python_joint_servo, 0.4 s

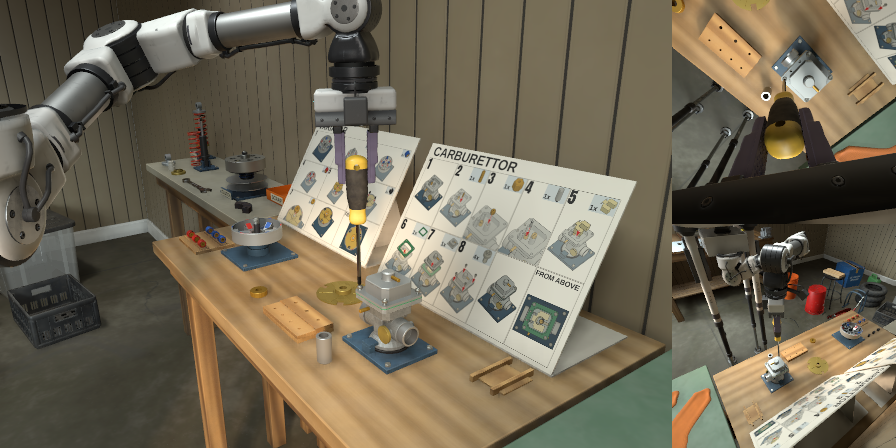R joints -60 113 78 103 65 96 -109, 704 32 282, 1 1 -100, 89 -46 0, 31. Torso joints 646. Base. Camera 341 -644 462, 41 85 -32, 90 -44 -3
arm.servo_j([-1.049, 1.971, 1.358, 1.795, 1.140, 1.673, -1.906])
arm.gripper.move(0.031)
torso.move(0.646)
base.move(0.000, 0.000, 0.000)

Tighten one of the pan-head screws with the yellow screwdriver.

arm.servo_j([-1.032, 1.883, 1.304, 1.802, 1.207, 1.737, -1.556])
arm.gripper.move(0.022)
